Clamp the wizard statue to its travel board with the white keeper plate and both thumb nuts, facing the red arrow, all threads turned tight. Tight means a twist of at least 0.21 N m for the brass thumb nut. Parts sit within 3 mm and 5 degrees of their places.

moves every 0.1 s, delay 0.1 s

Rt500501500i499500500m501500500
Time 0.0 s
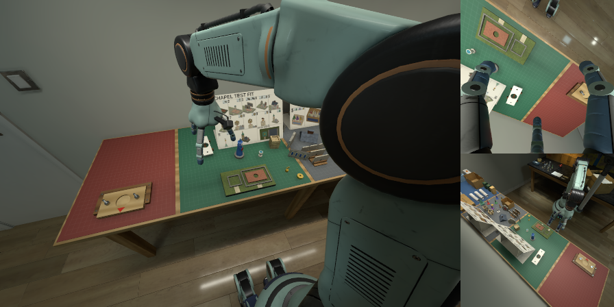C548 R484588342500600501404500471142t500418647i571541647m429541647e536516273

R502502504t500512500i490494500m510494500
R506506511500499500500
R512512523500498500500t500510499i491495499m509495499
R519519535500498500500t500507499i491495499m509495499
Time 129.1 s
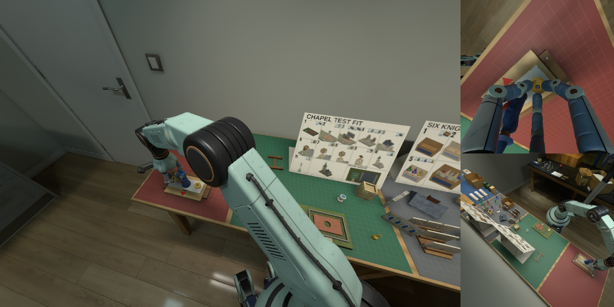C548 R435648348500600500481500598019t500483646i514509647m484509648e497553297

R500503500499441501500m501499499
R500504500499467500500
R500506500500514499500
R500506500500548499500m501500500
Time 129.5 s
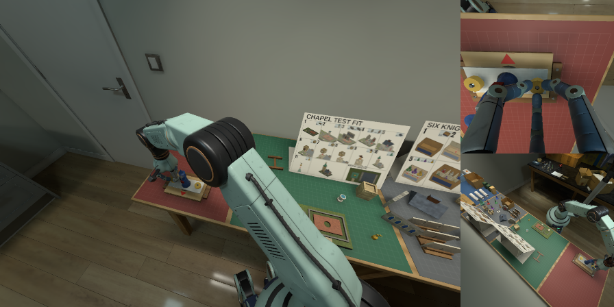C548 R435649348500600500430500571018t500483646i515508647m485508647e497553297

R500506500500559500500
R500505499500560500500i499502500
R500503499500561499500
R500500499500534499500t500501500i498503500
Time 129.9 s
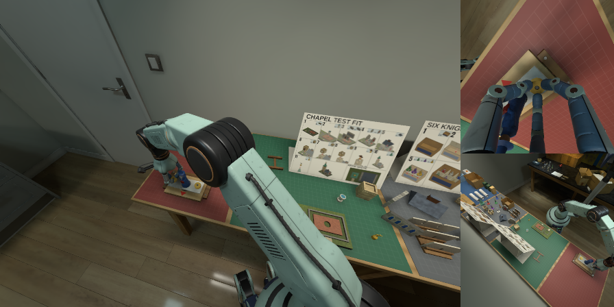C548 R435649348500600500508500600018t500483646i516507646m486509646e497553297

R500498499499486500500
R500497500499454500500i499502501
R500497500500443501500
R500499500500455501500i500499500
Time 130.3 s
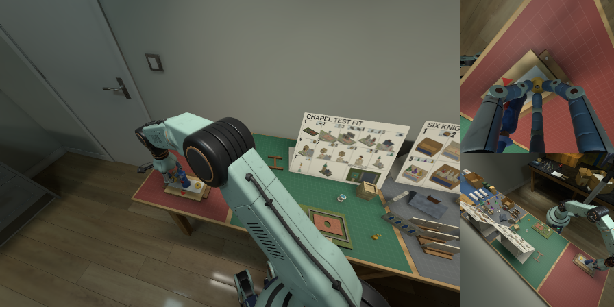C548 R435648348500600500481500598017t500484646i514510647m486508647e497553297

R500500500500478500500
hold
R500500500
hold
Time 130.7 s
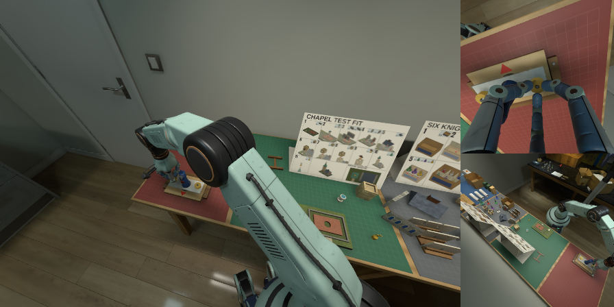C548 R435648348500600500452500588017t500484646i514509647m486508647e497553297

R500501500500487500500
R500503500500463500500
R500505500500474500500
R500506500500517500500
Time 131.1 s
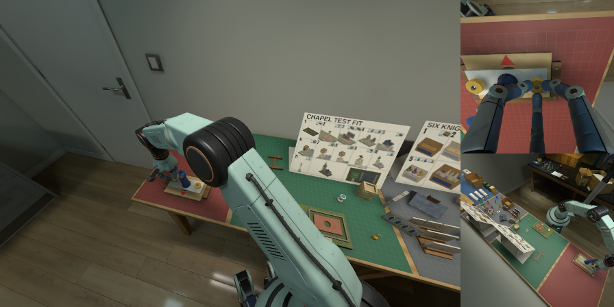C548 R435649348500600500427500569017t500484646i514509647m486508647e497553297

R500507500500548500500
R500506500499559499500i500501500m499500500
R500505499499560499500t500499500
R500503499500560500500
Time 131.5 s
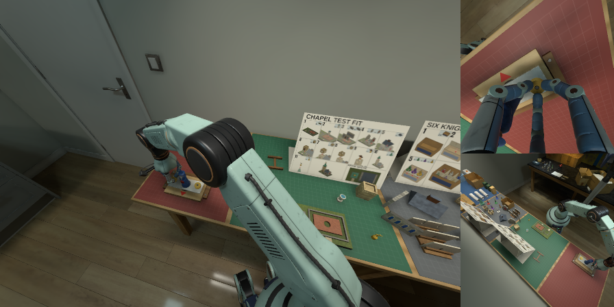C548 R435649349500600500486500599017t500484646i515507646m486509646e496553298

R500500499500533500500
R500498499500487500500i500502501m498499501
R500497500500454500500m499499501
R500497500499442500500i500500501
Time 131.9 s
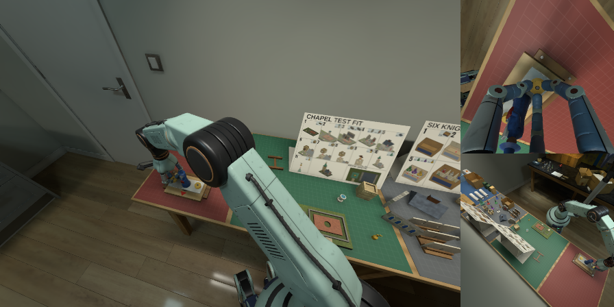C548 R435649348500600500502500600019t500483646i515509647m485509647e497553297

R500500500499441500500i500499500m501500500
R500503500500441500500
R500505500500468500500
R500506500500516500500
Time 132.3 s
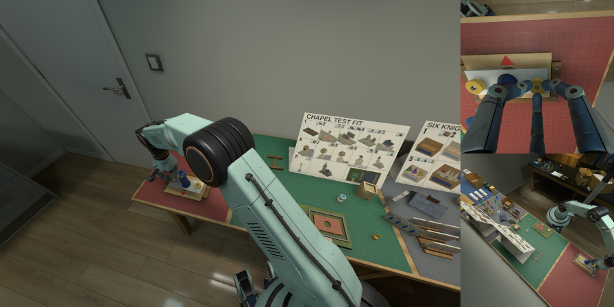C548 R435649348500600500427500569018t500483646i515508647m485508647e497553297

R500506500500548500500
R500506499500559500500t500501500
R500505499500560500500
R500503499499561499500m499499501
